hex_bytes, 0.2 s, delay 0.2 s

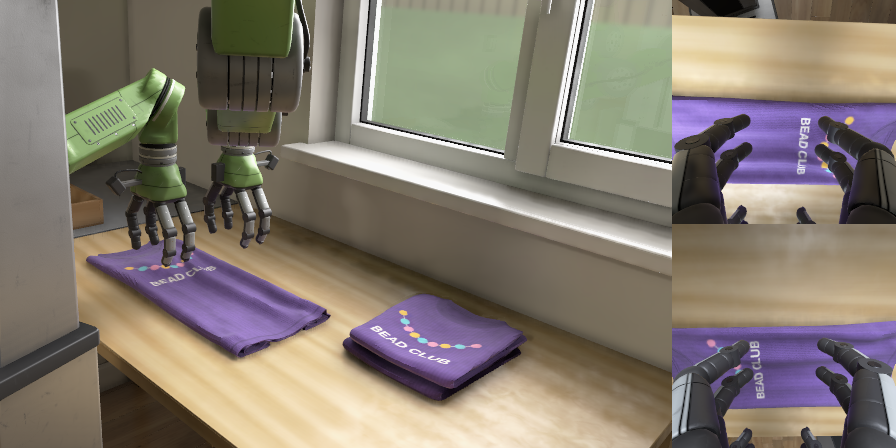R -157 413 1134, 0 100 0, 73 0 -68, 75, tips 18 -46 147, 18 45 147, -18 46 147, -18 -46 146. L -272 415 1034, 0 100 0, -73 0 68, 75, tips 18 45 147, 18 -46 146, -18 -46 147, -18 46 147. Base. Camera 513, 2 32 95, 100 -7 0

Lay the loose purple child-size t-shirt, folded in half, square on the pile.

7E87D58AC8008008006638008008008008008008008008008008008008097E98B3800800800666800800800800800800800800800800800800800800800
